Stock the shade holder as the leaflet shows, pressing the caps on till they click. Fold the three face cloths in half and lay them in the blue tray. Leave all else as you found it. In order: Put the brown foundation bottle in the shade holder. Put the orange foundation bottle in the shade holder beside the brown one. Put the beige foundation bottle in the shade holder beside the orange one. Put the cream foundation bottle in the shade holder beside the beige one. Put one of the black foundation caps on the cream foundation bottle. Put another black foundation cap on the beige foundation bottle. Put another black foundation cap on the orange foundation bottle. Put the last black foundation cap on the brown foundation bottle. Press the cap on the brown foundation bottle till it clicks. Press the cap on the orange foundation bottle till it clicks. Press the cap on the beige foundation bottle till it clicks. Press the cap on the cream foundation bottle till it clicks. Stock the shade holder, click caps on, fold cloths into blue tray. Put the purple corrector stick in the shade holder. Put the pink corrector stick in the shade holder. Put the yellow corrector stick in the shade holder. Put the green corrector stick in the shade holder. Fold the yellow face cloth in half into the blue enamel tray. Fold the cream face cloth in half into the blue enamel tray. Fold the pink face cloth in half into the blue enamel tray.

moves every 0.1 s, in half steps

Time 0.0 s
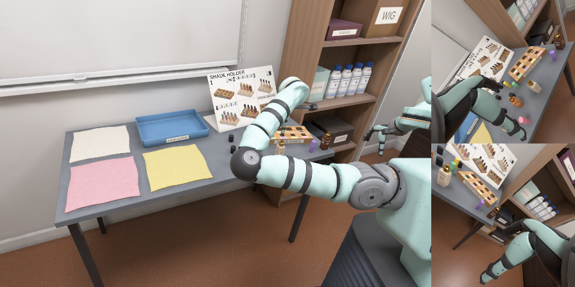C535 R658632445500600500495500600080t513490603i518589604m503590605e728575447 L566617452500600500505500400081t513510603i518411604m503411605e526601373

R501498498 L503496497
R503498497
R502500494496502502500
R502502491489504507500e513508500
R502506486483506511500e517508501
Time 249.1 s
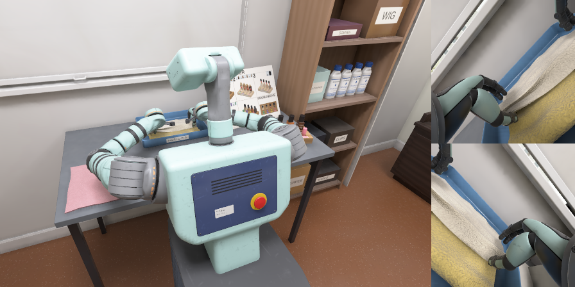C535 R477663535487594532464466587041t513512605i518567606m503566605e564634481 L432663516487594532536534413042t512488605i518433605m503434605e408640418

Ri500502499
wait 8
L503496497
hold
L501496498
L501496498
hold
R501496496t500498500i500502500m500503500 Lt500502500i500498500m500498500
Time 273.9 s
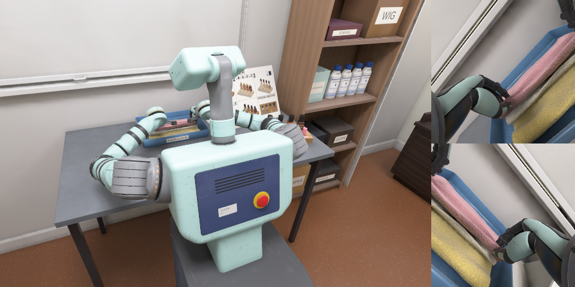C535 R479659530487594532464465587003t514529604i519546606m508545606e567636481 L434658511487594531536534413003t514465603i520450605m503450605e410644415

Li496518492
hold
Li498519492
hold
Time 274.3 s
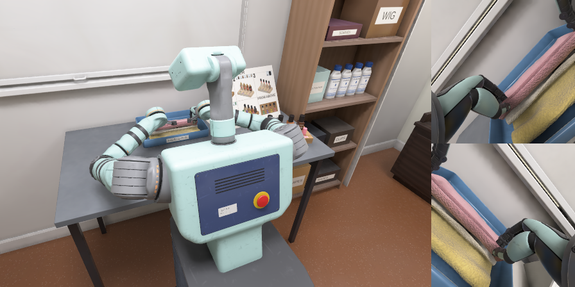C535 R479658530487594532464465587003t514529604i519546606m508545606e567636481 L434659511487594531536534413003t511465602i514449605m503450605e410645415

Rt502527487i498482491m496488493 Lt505479490i503518493m501509496
R503496497t500513495i499495497m496498497 L500496497t503493497i503507497m501500499
Rt500493500i500513500m498515500 Lt501513502i501491500m501488500
Rt501483501i501520500m501521500 L501496496t499523502i499483500m500485500
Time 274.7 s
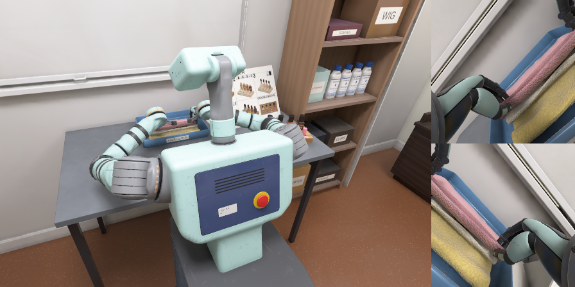C535 R480658530487594532464465587013t513527604i518553605m503553606e567636481 L434659511487594531536534413014t513470604i518445605m504443605e410645415

Rt500480500i500521499m501518499 Lt500525501i500483500m500484499
Rt500486500i500512500m501511499 Lt500515500i500490500m500492500
Rt500495500i500504500 Lt500506500i500497500
Lt500501500
Ri500499500
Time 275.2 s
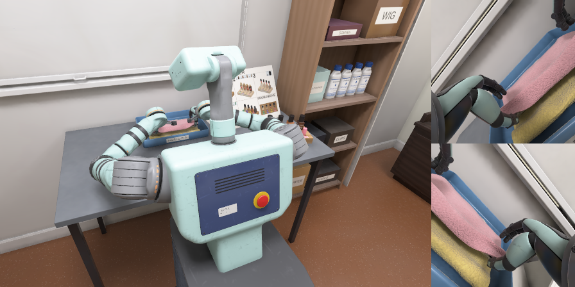C535 R480658530487594532464465587044t513511605i518568605m504568605e567636481 L434659511487594531536534413045t513490604i518432605m503432605e410645415

Lt500499500
Rm499500500
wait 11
R503490490t500495500i500505500m500504500 L504488493t500505500i500496500m500496500
R506480484498500499500t500490500i500510500m500510500 L506480487t500510500i500490500m500490500
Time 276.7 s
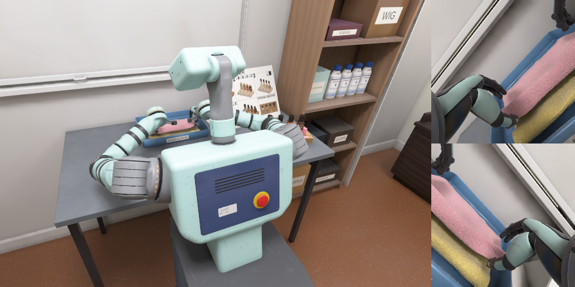C535 R480657529487594532464466587049t513508605i518571606m503570605e567636481 L435657510487594531536534413049t513491605i518430605m503430605e410645415

R508472481t500485500i500515500m500515500 L507472482t500515500i500485500m500485500e494492500
R510466479497500500500t500483498i500515499m500517500 L507466480498500499500t500517499i500487500m500483500e493488502
R511458478496500499500i500511499 L505458475497500497500i500491499
R509450476493500496500 L502452473494500498500i500494499
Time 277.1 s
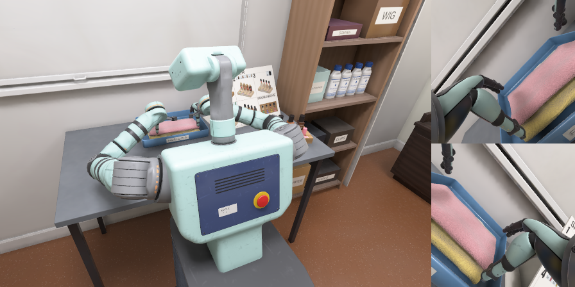C535 R482650524488595529463468588080t513491603i518589604m503588605e569634482 L436650505488595530536532413081t513509604i518414605m503412606e409643415

R509446474491500495500 L493450465490500497500
R512448471491502495500t500499500 L482448459488500495500
R511452468488502495500 L471452454488500495500t500501500
R510456469488500495500 L463456451488498495500
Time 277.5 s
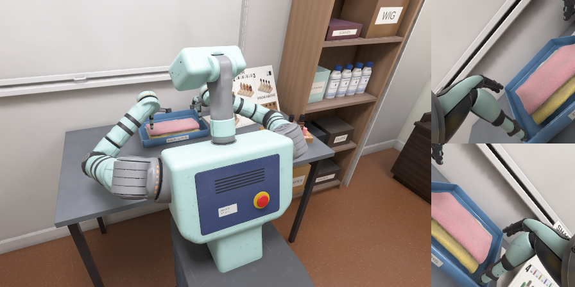C535 R485639518491597522463476590080t513489603i518587605m503589605e568628484 L431640496491597522537524410081t513511603i518413605m503411605e405640414

R510460472488500495500e495468509 L463460451488498495500
R509462474488500495500 L465464455488500495500e469472481
R509468476488500495500 L468468460490500497500e470472483
R510470479491500495500 L473470464490500497500
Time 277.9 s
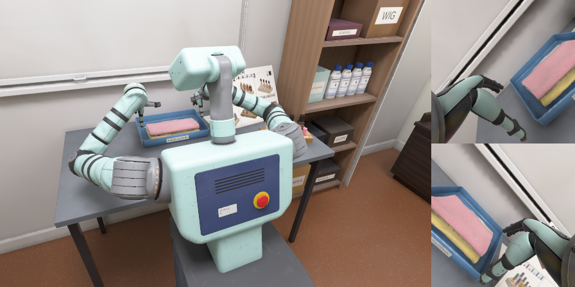C535 R487633512494599514462485591080t513489603i518587605m503589605e568622485 L424633487494599515538516409081t513511603i518413605m503411605e398634409

R507474482493500496500 L479474469491500498500
R507478485494500498500 L482478475494500498500
R506484490496500499500 L487484481496500499500
R503488490 L490486487496500499500
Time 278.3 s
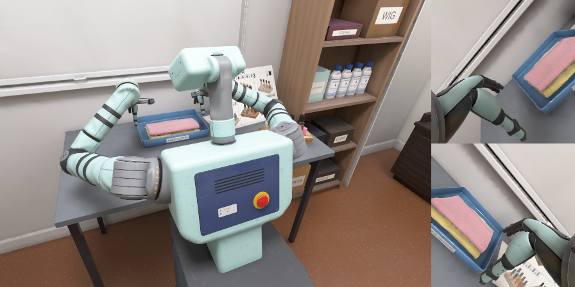C535 R488629510496599510462489592080t513489603i518587605m503589605e568617486 L420629482496599511538512408081t513511603i518413605m503411605e394630406

R502492494498500499500 L496490492
hold
hold
hold
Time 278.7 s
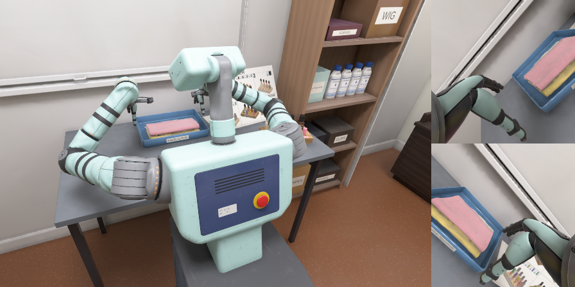C535 R488629510496599509462490592080t513489603i518587605m503589605e568616486 L420629481496599510538511408081t513511603i518413605m503411605e394629406

R502494491 L492496491
R504492485 L483496480
R508492481497500500500 L476496472498500499500
R510490479 L470496467496500499500
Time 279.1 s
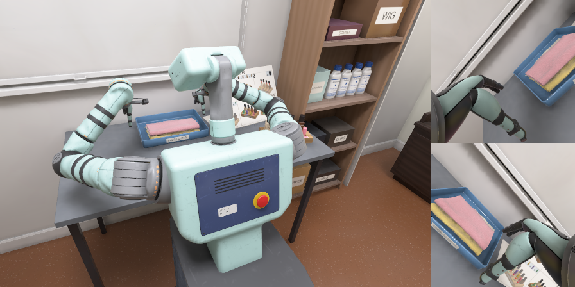C535 R489628507496600509462491592080t513489603i518587605m503589605e568615486 L416628478497599510538510408081t513511603i518413605m503411605e391629402

R511488475497500497500 L464498462e484506466
R513488472497500497500 L461496457496500499500e482508459
R514486468496500499500 L455496451e480502452
R516486466496500499500 L449496446496498499500e478502445
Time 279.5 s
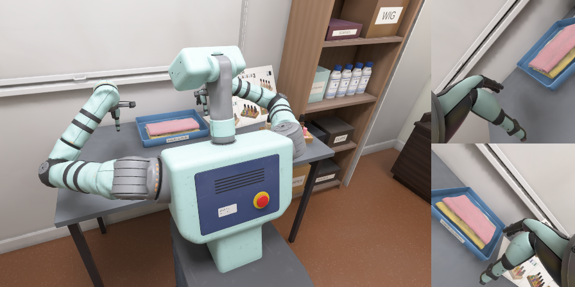C535 R492626501497600506462493592080t513489603i518587605m503589605e571611486 L407629468497600507538507408081t513511603i518413605m503411605e386629391

R515486463496500499500 L445496444494498498500e481502442
R515486463494500498500 L447496445494500498500e484502442
R516484466 L450496447496500499500e487502447
R514486470496500499500 L453498453494500500500e492504454
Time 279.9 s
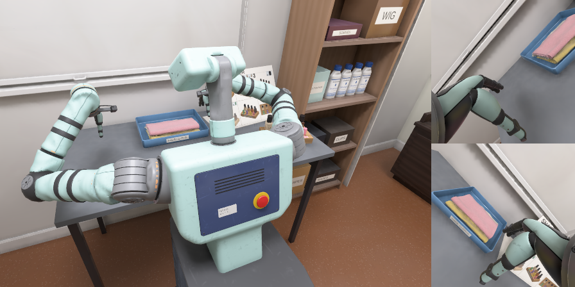C535 R495623494498600504462496592080t513489603i518587605m503589605e573605486 L395628456499600504538504408081t513511603i518413605m503411605e383630378

R512488473496500499500 L460498458e495502462
R512490476497500497500 L464496462496498499500e496502468
R511492478497500497500 L472498468
R509490484 L477496475497500500500
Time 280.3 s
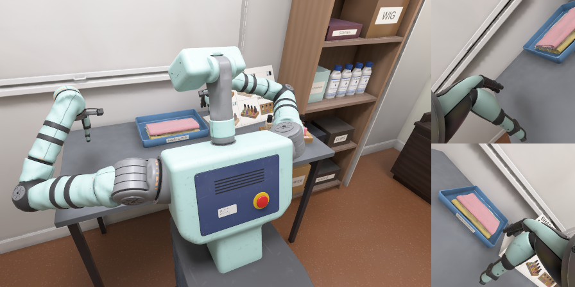C535 R497622488500600501462499592080t513489603i518587605m503589605e575601486 L387629448500600501539501408081t513511603i518413605m503411605e382630369

R506492487497500500500 L483496480
R506494490 L489496485
L495496490
hold
